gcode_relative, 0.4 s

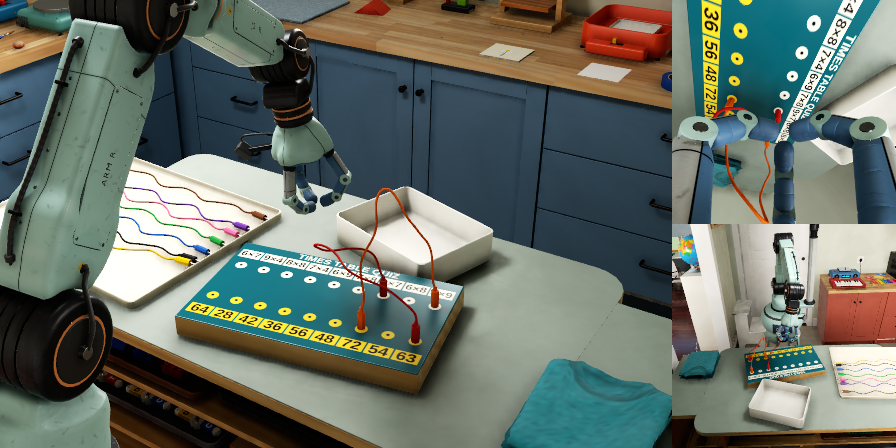R 512 21 997, 9 -17 -98, 100 1 9, 12, tips 0 -14 133, 12 7 132, -13 7 133. Base. Camera -496 -724 1669, 71 50 -49, 57 -82 -2

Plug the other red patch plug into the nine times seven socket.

G91 G1 X-8.2 Y20.2 Z-2.1 A2.2 B1.5 C2.9 S58.1
M100 (thumb) 0.0 -20.9 6.6
M100 (index) 24.8 14.6 12.9
M100 (middle) -24.2 13.5 13.1
